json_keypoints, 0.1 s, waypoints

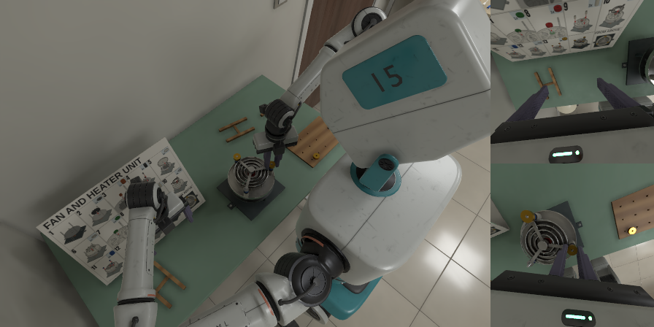R 353 -34 973, 0 0 -100, -49 -87 0, 24. L 391 363 999, 0 0 -100, 0 -100 0, 124. Camera 59 388 1809, 37 -37 -85, -71 -71 0
{"right": {"points": [353.6, -34.3, 1093.2, 364.2, -14.9, 973.2, 342.5, -53.2, 973.2]}, "left": {"points": [390.5, 363.2, 1119.5, 391.0, 290.9, 999.5, 390.2, 435.3, 999.5]}}

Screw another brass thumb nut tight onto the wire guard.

{"right": {"points": [354.4, -34.3, 1092.9, 363.7, -30.2, 972.9, 345.0, -37.6, 972.9]}, "left": {"points": [390.7, 363.2, 1119.6, 391.5, 291.0, 999.6, 390.5, 435.3, 999.6]}}
